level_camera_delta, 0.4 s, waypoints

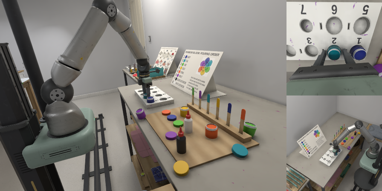R -16 339 963, 0 100 0, 35 0 -94, 56. Base. Camera 383, -4 33 94, 99 11 0

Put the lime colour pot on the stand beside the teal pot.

R513442486500500500500 B500500500
